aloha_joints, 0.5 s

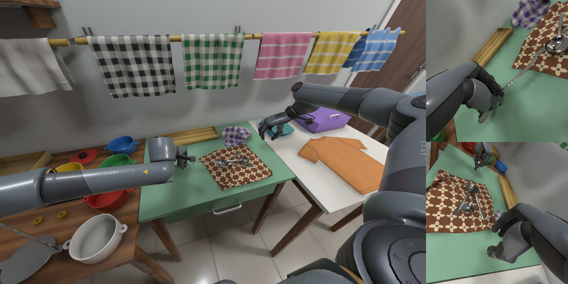R joints 86 85 -101 68 153 -64 -80, 585 -452 879, 2 6 -100, 48 87 7, 30, tips 16 24 124, 26 70 125, 6 70 124, -13 40 67. L joints 78 47 -89 112 43 -60 78, 571 -24 831, 1 0 -100, -94 33 0, 0, tips 17 -41 123, 24 -53 124, 6 -50 123, -13 -42 58. Torso joints 553. Base. Head -17 40. Camera 131 -26 1318, 73 -23 -64, -30 -95 0
[1.360, 0.819, -1.545, 1.951, 0.744, -1.043, 1.366, 0.00, 0.017, -0.041, 0.123, 0.024, -0.053, 0.124, 0.006, -0.050, 0.123, -0.013, -0.042, 0.058, 1.495, 1.480, -1.758, 1.191, 2.675, -1.116, -1.391, 0.31, 0.016, 0.024, 0.124, 0.026, 0.070, 0.125, 0.006, 0.070, 0.124, -0.013, 0.040, 0.067, 0.553, 0.000, 0.000, 0.000, -0.302, 0.699]

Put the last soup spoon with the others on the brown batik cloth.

[1.364, 0.790, -1.540, 1.940, 0.734, -1.064, 1.387, 0.00, 0.017, -0.043, 0.122, 0.024, -0.051, 0.124, 0.006, -0.049, 0.123, -0.013, -0.041, 0.058, 1.494, 1.480, -1.757, 1.189, 2.676, -1.117, -1.392, 0.31, 0.017, 0.024, 0.124, 0.026, 0.070, 0.125, 0.006, 0.070, 0.124, -0.013, 0.040, 0.067, 0.553, 0.000, 0.000, 0.000, -0.302, 0.699]
